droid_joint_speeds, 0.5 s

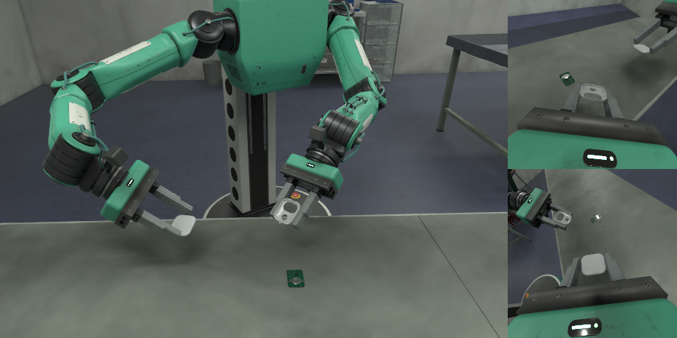R joints 38 73 -37 75 -53 67 -56, 625 -538 90, 44 68 -58, 70 -67 -25, 47. L joints 61 -19 -56 48 58 -47 157, 689 -349 68, 28 -77 -58, -94 -34 0, 42. Torso joints 512. Camera 1183 -674 483, -78 41 -47, 48 88 -3

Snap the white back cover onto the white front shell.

[0.20, -0.12, -0.16, 0.35, -0.27, -0.43, 1.14, 0.66, 0.00, 0.00, 0.00, 0.00, 0.00, 0.00, 0.00, 0.71, 0.000]
